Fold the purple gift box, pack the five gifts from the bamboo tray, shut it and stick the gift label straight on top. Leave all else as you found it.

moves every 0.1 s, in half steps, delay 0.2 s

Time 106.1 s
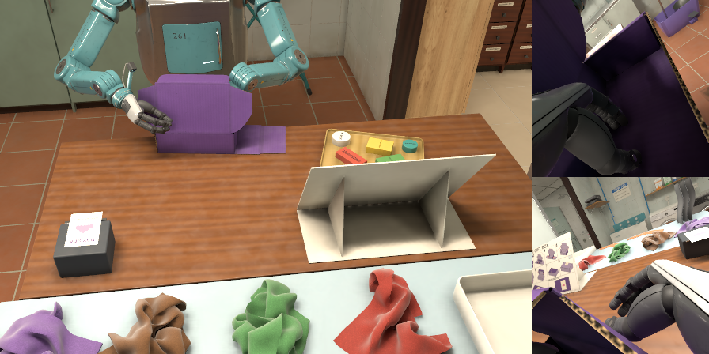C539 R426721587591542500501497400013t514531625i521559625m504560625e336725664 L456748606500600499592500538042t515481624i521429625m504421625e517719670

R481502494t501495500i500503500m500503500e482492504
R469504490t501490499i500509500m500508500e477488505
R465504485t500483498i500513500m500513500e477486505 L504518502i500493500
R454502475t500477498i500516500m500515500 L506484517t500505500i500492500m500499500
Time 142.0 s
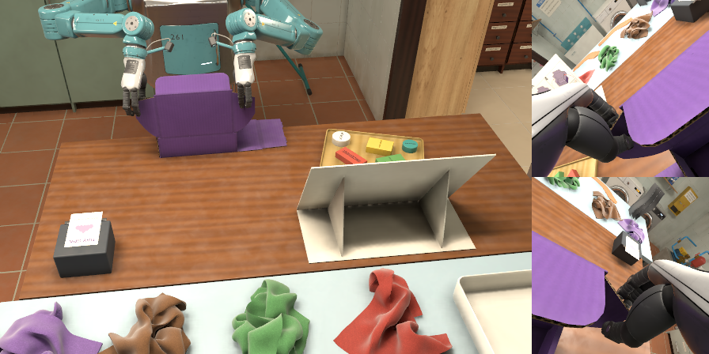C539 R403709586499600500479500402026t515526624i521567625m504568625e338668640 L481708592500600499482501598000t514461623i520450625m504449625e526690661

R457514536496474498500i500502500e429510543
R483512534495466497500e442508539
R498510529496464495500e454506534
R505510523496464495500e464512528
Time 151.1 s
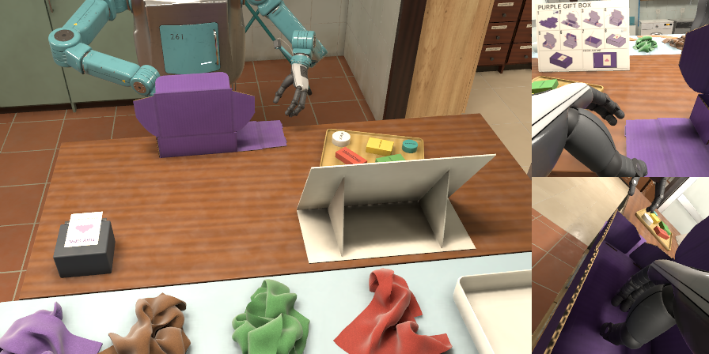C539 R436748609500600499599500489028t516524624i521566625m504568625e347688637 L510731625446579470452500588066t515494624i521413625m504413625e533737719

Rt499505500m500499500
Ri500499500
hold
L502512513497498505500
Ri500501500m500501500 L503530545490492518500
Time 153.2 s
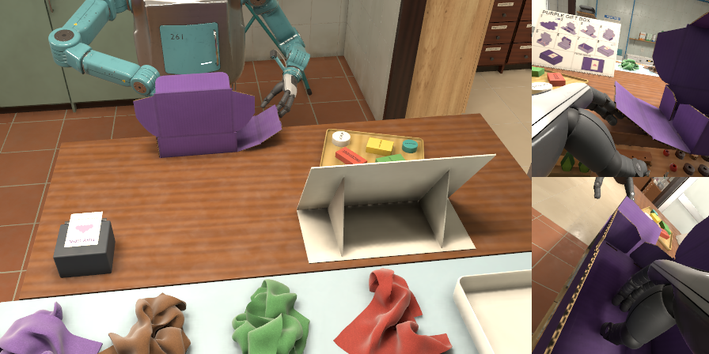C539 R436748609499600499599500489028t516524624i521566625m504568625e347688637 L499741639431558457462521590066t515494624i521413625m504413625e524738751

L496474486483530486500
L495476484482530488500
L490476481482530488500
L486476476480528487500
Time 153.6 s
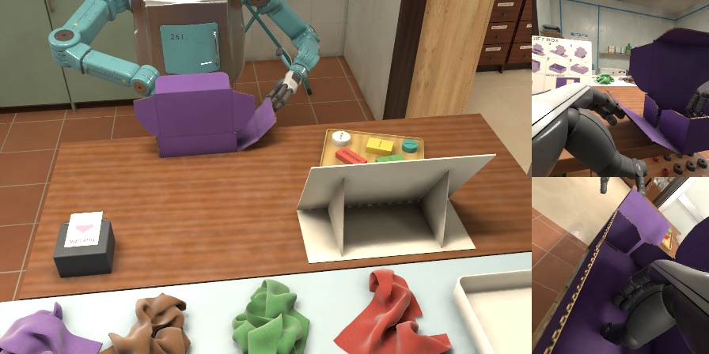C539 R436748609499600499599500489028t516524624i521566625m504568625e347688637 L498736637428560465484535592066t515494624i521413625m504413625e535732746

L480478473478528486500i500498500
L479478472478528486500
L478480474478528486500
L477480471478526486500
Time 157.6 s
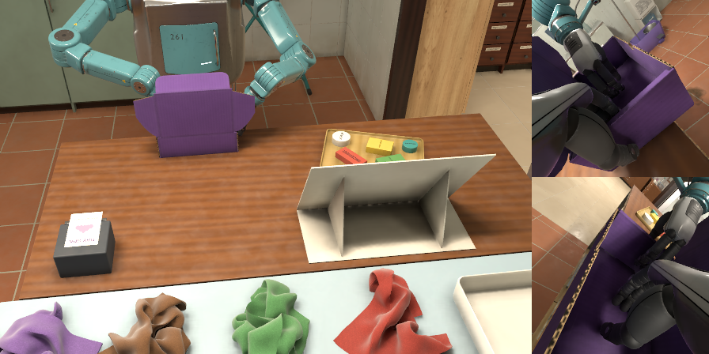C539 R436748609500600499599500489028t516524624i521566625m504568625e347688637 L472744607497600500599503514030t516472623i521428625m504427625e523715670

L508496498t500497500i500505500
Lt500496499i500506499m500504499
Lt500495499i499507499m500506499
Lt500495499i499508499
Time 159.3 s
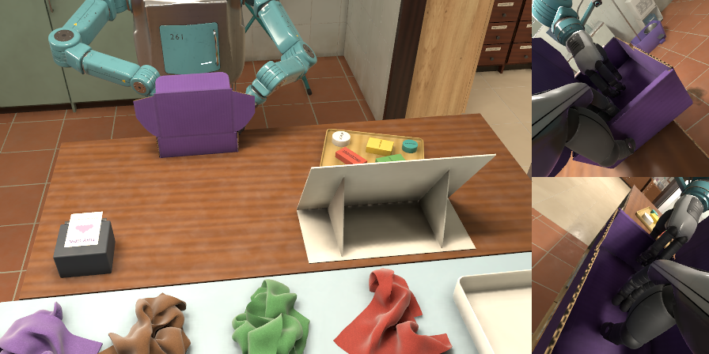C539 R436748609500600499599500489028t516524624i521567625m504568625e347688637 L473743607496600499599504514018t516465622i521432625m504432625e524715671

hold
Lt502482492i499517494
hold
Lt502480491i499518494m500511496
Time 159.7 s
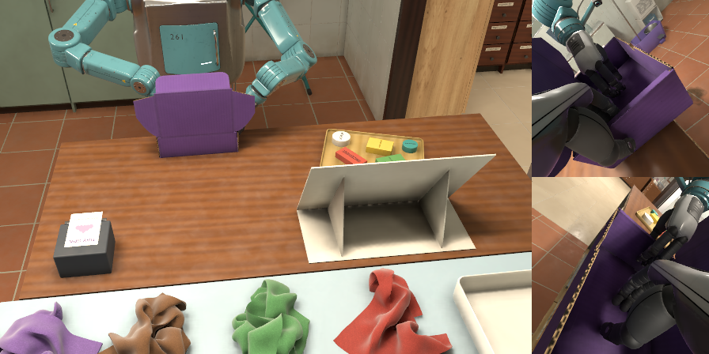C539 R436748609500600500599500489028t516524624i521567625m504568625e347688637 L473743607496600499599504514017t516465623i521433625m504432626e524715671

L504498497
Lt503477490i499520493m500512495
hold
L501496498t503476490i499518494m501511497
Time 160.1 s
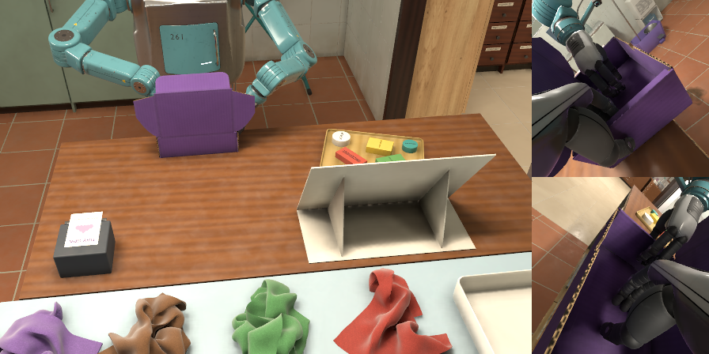C539 R436748609500600499599500489028t516524624i521567625m504568625e347688637 L473743607496600499599504514013t516463622i521436625m504435625e524715671

L499494497
L496492498t503478490m500506498
L496492498t503477489i500514495m500507497
Lt503476489m500508497
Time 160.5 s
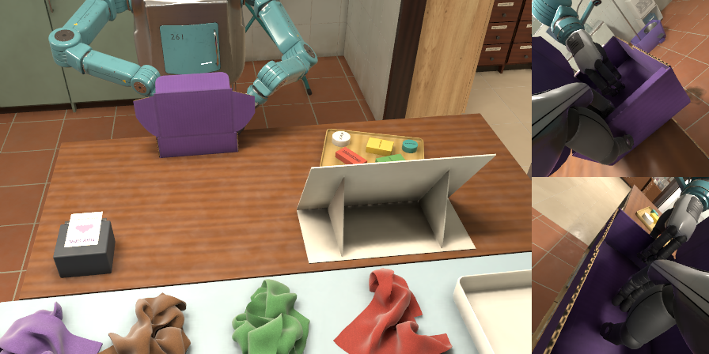C539 R436748609499600500599501489028t516524624i521566625m504568625e347688637 L474743607496600499599504514004t516460622i520441623m505441624e524715671

Li500515495
hold
Lt503475488i500515494m500509497
hold
Lt503477489i499514494
Lt502482493i499510496m501506497
R496524503i500501500 Lt502486495i500507498m501505498
R504490509t499502500i500502501m500501501 Lt501488496i500505498m501504498
R513446518t499499500i500505501m500503501 L499498497t501490496i500504498m500503498
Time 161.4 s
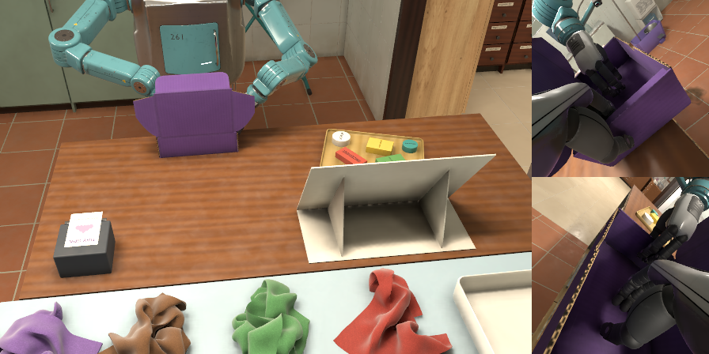C539 R436748609499600500599500489028t516524624i521566625m504568625e347688637 L473743607496600499599504514005t516461623i520442624m504442625e524715671

R521404523t500495500i500506500m500505500e498450495 L500502500t501491497i500503499
R524390527499498497500t500501500i500498500m500498500e503442495 Lt501493497
R535414524500490491500i500497500m500497500e512464495 Lm500504499
R548446520501480482500t500501500i500500501m500499500 Lt500493498
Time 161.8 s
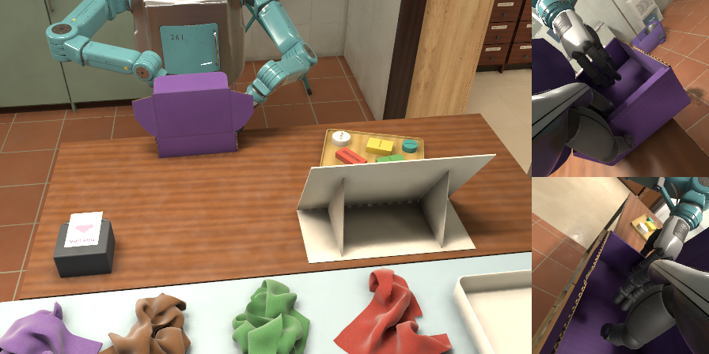C539 R439732614500600499599500489034t515522624i521571625m504571625e347680636 L473742607496600499599504514005t516461623i521440625m504440624e524715671

R559472514501472478500t500503500i500498500m500498500 Li500503499
R561486513502470476500i500497499
R575500514502476480500t500500501i500497500m500499500
R590510515501486487500t499500500i500499500m500499500
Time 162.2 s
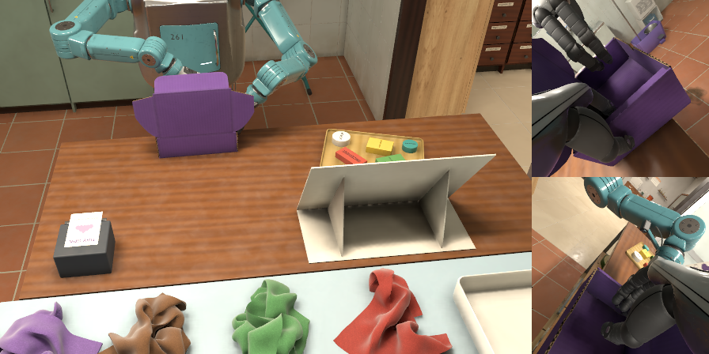C539 R451724617514599501599485507026t515526624i521567625m504568625e353682635 L473742607496600499599504514006t516461623i521441625m504441625e524715671

R571512512499494493500t500505499i500497499m500498499
Rt500501500i501500500m500499500
R503502499i500501500
hold
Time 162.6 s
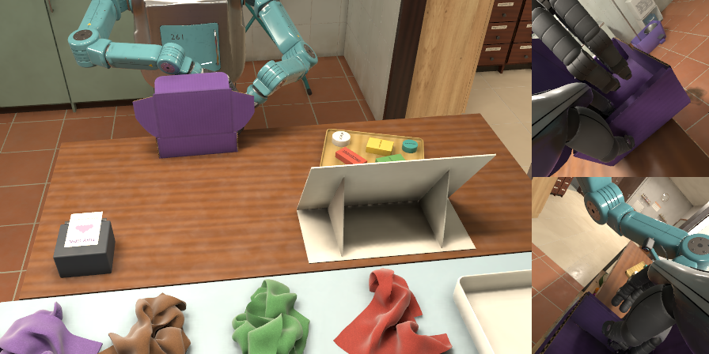C539 R465726619520598503597479513021t515529624i521565625m504566625e364687634 L473743607496600499599504514006t516461623i521440625m504441625e524715671

hold
hold
hold
L499500502
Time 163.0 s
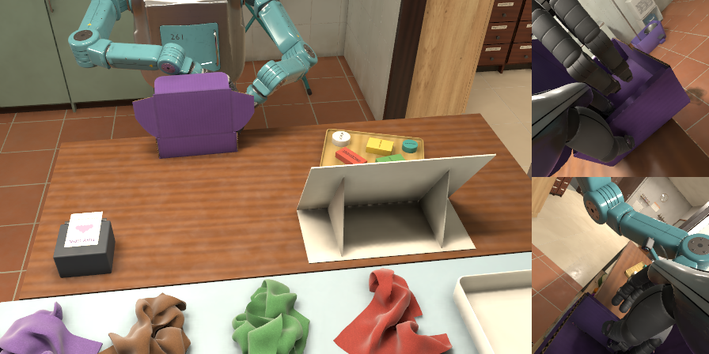C539 R465726619521598503597479513024t515527625i521566625m504566625e364687634 L473743607496600499599504514006t516461623i521440625m504441625e524715671

Lt501493498m500505498
L499500502
Li500503500
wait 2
R500514500500496504500
R503526499499494506500e514500499
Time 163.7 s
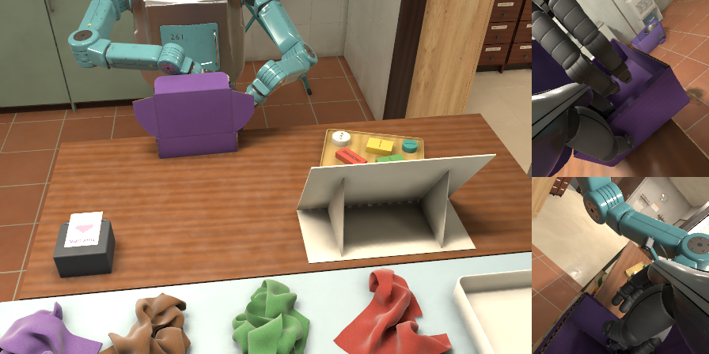C539 R465726619521598503597479513024t515527625i521566625m504566625e364687634 L473743607496600499599504514006t516461623i521440626m504441625e524715671

R503528499
R501522498499500502500
R498520499
R496520500 L500498500t500492497i500504499m500505498
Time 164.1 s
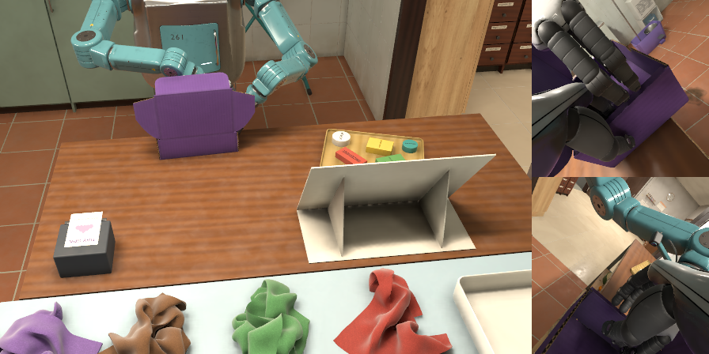C539 R465731619518598503597482516024t515527625i521566625m504566625e366687634 L473743607496600499599504514006t516461623i521440626m504441625e524715671

R494524499
R494530499
hold
hold
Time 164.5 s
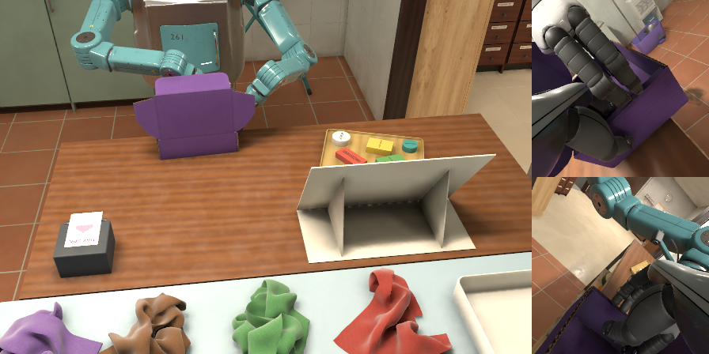C539 R465731619520598502597480516024t515527625i521567625m504566623e365689634 L473743607496600499599504514005t516461623i521440626m504441625e524715671

Rm500501504
hold
Ri500499501m500500503
Rm500501504
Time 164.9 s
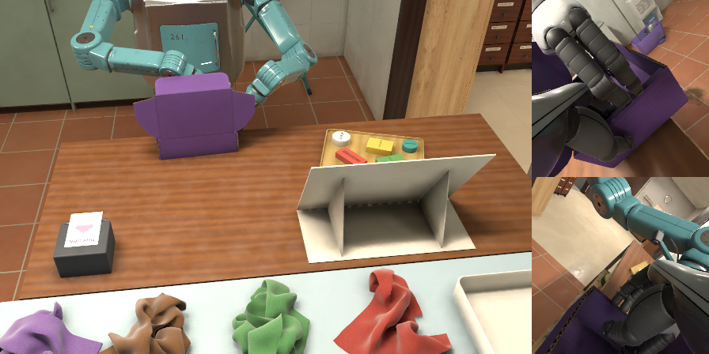C539 R465731619520598502597480516024t515527625i521567625m504566624e365689634 L473743608496600499599504514005t516461623i521440626m504441625e524715671

Rt500497500i501502501m500504504
R494524499t500494500i501507500m500509504
R496518500i500508500m500511504
R497512501i500507499m499511504
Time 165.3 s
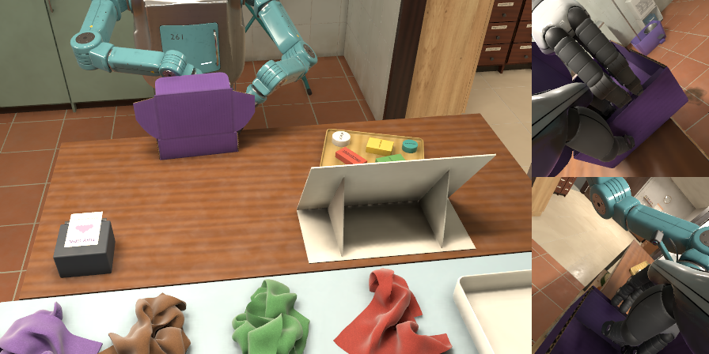C539 R465731619520598502597480516028t515524625i522568626m505567624e365689634 L473743608496600499599504514005t516461623i521440626m504441625e524715671

R500506500501498507500i500502500
R511498506499498513500i500499500m499510503
R524490511497498521500
R530480512495496525500m500501500
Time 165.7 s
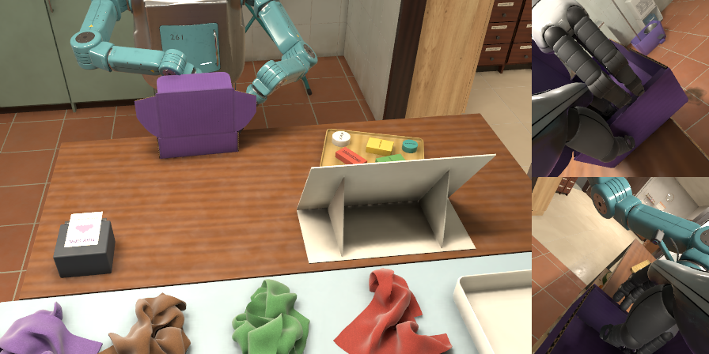C539 R465731619516599502597484516038t515521625i521574626m504575627e367687634 L473742607496600499599504514005t516462623i521441626m504442625e524715671

R530476512496496523500m500495498
R518484508499498515500m500494498
R507492504
hold
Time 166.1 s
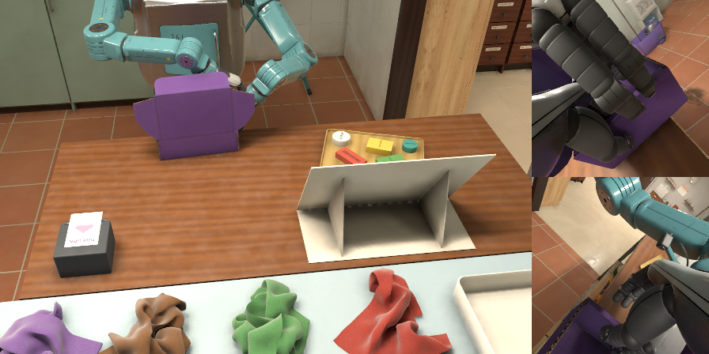C539 R470727621501600500598499519038t515521625i521573626m504575627e376681634 L473742607496600499599504514005t516461623i521441626m504442625e524715671

hold
hold
R501522498500498500500t500505500i500493500m500494500 Lt501489497i499505498m501506497
R501542498 Lt502485495i499508497m501508497
R500546500500498500500t500505500i500493500m500494500e502520501 Lt502484494i499509497m501508496
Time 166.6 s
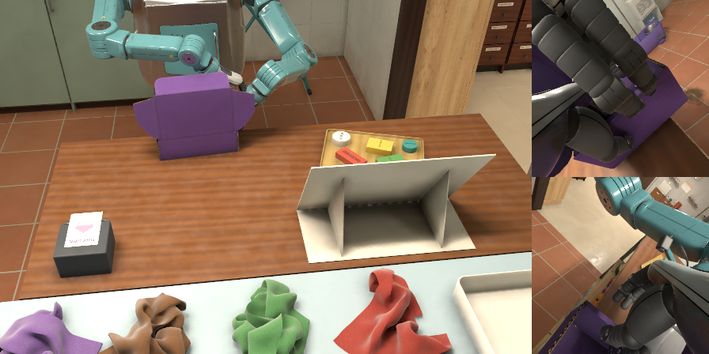C539 R470727621500600500598500519036t515521625i521572626m504573626e378680634 L473742607496600499599504514005t516461623i521441626m504442625e524715671

R500536500t500505500i500496500m500495500
R500522500t500505500
Rt500505499i500495499m500497499
Rt500502500i500499500
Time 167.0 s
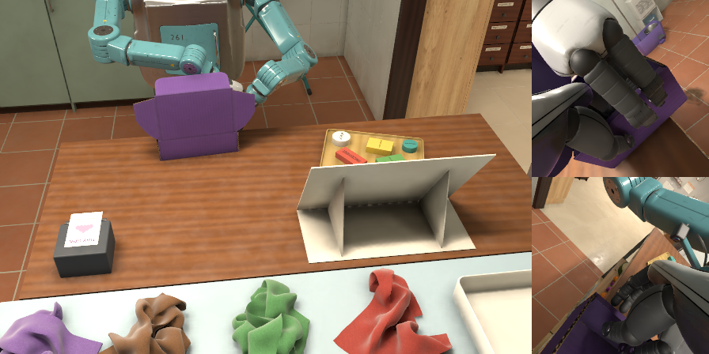C539 R470735621500600500598500520022t515528625i521564626m504565626e379684634 L473742607496600499599504514004t517460623i521441626m504442625e524715671

Rt500502500i500496500m500496500
Rt500503500i500495500m500495500
Rt500505500i500494500m500495500
Rt500505500i500494500m500494500
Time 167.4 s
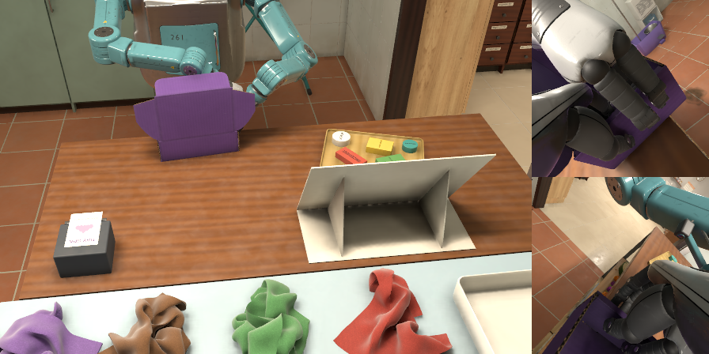C539 R470736621500600500598500520015t515531624i521561626m504561625e379684634 L473742607496600499599504514004t517460623i521441626m504442625e524715671

Rt500499500i500494500m500495500
R500500500i500494500m500495500
Rt500506498i499496498m501499499
Rt501515496i499494497m501498498
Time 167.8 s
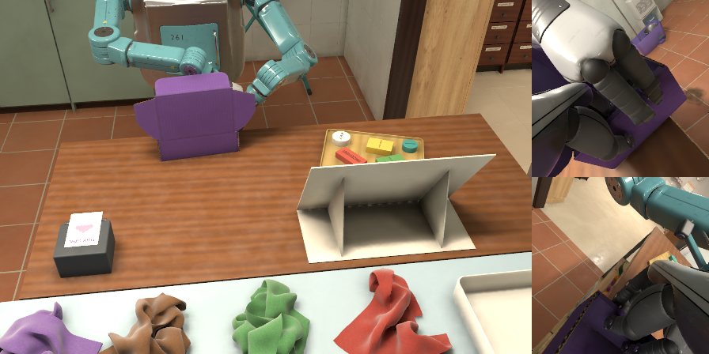C539 R470736621500600500598500520008t515532625i522555626m504555626e379684634 L473742607496600499599504514004t517460623i521441626m504442625e524715671

Rt502522493i499491495m501497497
Rt502521493i499489495m500495498
Rm500495498
hold
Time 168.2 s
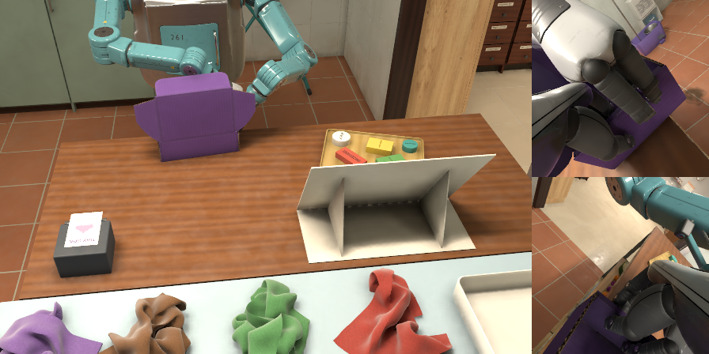C539 R470736621500600500598500520005t515535624i521554626m505555625e378684634 L473742607496600499599504514004t517460623i521441626m504442625e524715671

Ri499488495
hold
Lt500485494m500509496
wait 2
B501503499
B505512498
B511524495
B517536493
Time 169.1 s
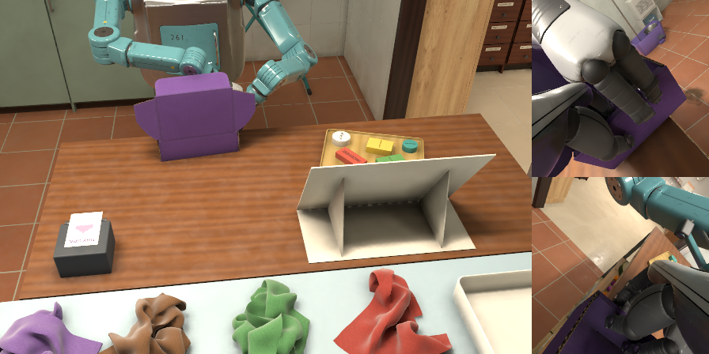C539 R470736621501600500598499520004t515535624i521554625m504555625e380684634 L473742607496600499599504514004t516460623i521441626m504442625e526715670

B521545491
B524552490
B525555489
B525555489
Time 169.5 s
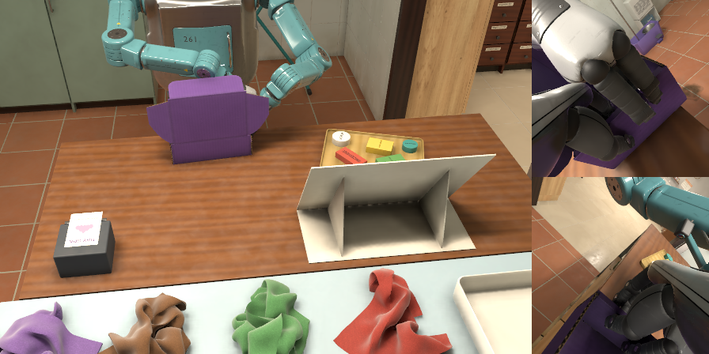C539 R485736615500600500598500517004t515535624i521554625m504555625e397684629 L488742601496600499599504511004t516460623i521441626m504442625e544715661

B524552489
B521546490
B517537492
B512526495
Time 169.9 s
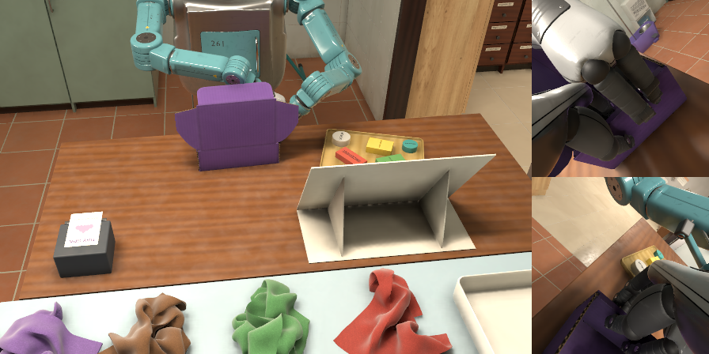C539 R504736606500600500599500515004t515535624i521554625m504555625e413684624 L506742592496600499600504508004t516460623i521441626m504442625e561715652

B507514497
hold
hold
hold
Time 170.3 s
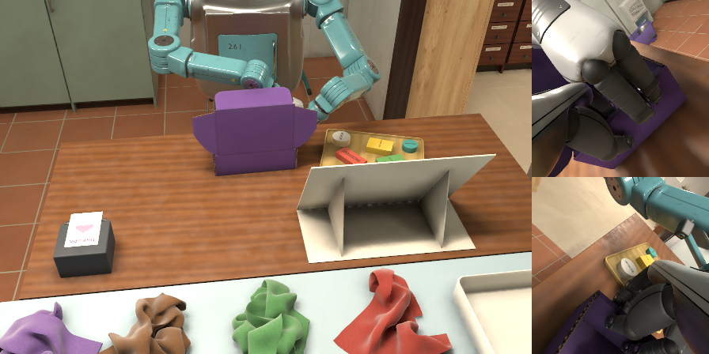C539 R515736600500600500599500513004t515535624i521554625m504555625e424684620 L517743586496600500600504507004t516460623i521441626m504442625e572715646

hold
hold
hold
hold
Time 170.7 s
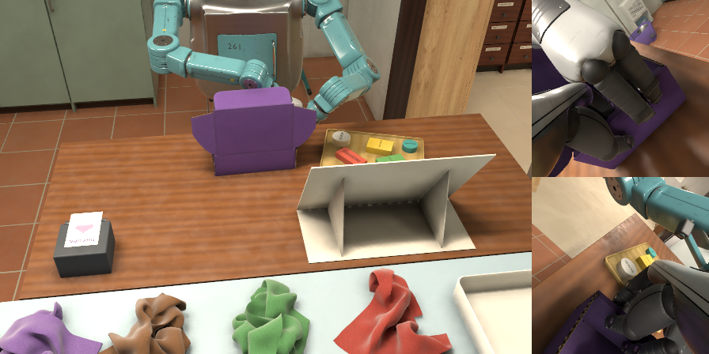C539 R514736601500600500599500513004t515535624i521554625m504555625e424684620 L516742586496600499600504507004t516460623i521441626m504442625e572715646

Rt501510497i499494498m500497499 Lt501477489i500513495m501512493
Rt500501500i500499500m500499500 Lt502473486i499516493m501513492
Rt500499500i500501500m500501500 Lt502472486i499517493m501514492
Rt500498500i500501500m500502500
Rt500498500i500502500m500503500
Rt500498500i500503500m500503500
Rt500493500i500510500m500509500
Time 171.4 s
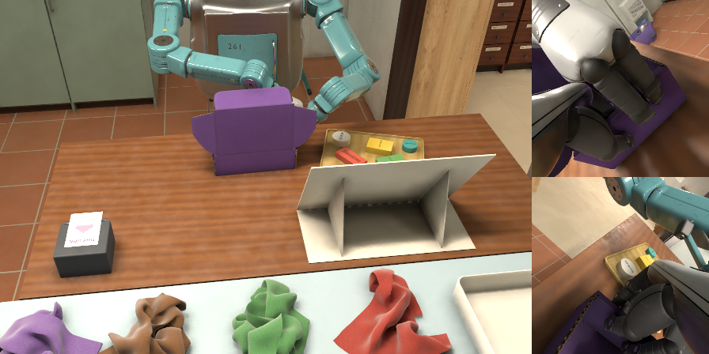C539 R514736601500600500599500513009t515532625i521556626m504557625e424684620 L517742586496600499600504507003t516460623i521441625m505442624e572715646

Rt500494500
Rt500497500
hold
hold
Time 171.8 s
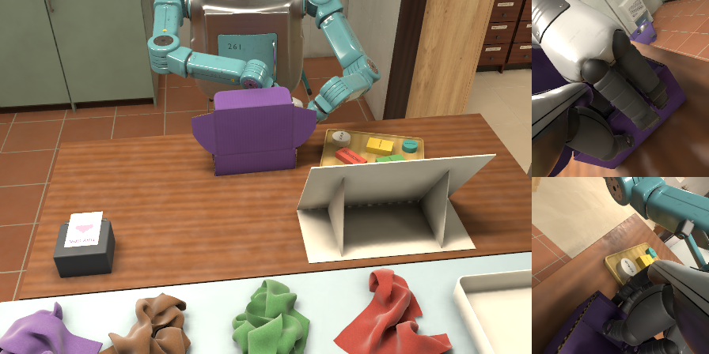C539 R514736601500600500599500513024t515526625i521565626m504566625e424684620 L516742586496600499600504507003t516460623i521441625m505442624e572715646

hold
R499486502t500498500i500503500m500503500
R498458504
R487442502500502500500
R468446501501504498500
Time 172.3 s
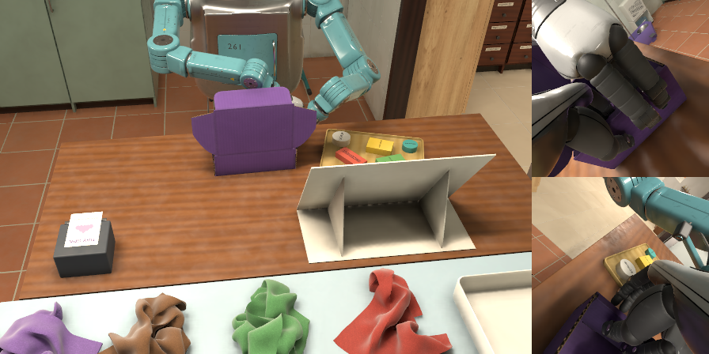C539 R514732601500600500599500513027t515526625i521568626m504568625e424682620 L516742586496600500600504507003t516460623i521441625m505442624e572715646

R437464498500506496500t500499500
R410482494500508496500e402490508
R393494491500510496500e391496515 Lt501485494i500508497m500507496
R388496491503512495500e391502524 Lt500499500i500501500m500501500
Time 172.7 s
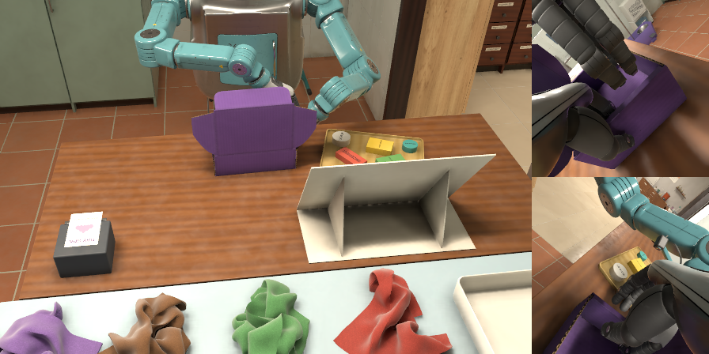C539 R502724600503600499600497508029t515525625i521569626m504569626e410678620 L517742586496600499600504507003t516460623i521441625m505442624e572715646

R388496491503512495500e393508533 Lt500501500i500499500m500499500
R389496489501512494500e398508540 Lt500502500i500499500m500499500
R398498487505518491500t500496500i500504500m500504500e406510546 L500476500t500499499i500500499m500500499
R410496485509524487500t500490500i500510500m500510500 L500432500t500500499i500500499m500500499
